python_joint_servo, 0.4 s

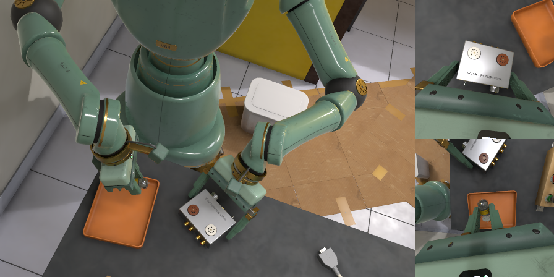R joints 100 -4 -74 48 -127 105 -85, 621 69 101, -1 28 -96, 97 22 5, 21. L joints 57 48 -41 105 -146 85 -19, 607 235 24, 46 -31 -83, -56 -83 -1, 110. Torso joints 205. Camera 956 194 888, -52 -1 -85, -24 96 13
right.servo_j([1.740, -0.075, -1.287, 0.835, -2.222, 1.835, -1.492])
right.gripper.move(0.021)
left.servo_j([0.998, 0.833, -0.722, 1.830, -2.545, 1.491, -0.332])
left.gripper.move(0.110)
torso.move(0.205)

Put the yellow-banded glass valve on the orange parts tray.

right.servo_j([1.784, -0.151, -1.469, 0.734, -2.301, 1.905, -1.547])
right.gripper.move(0.000)
left.servo_j([1.027, 0.999, -0.647, 2.049, -2.452, 1.612, -0.283])
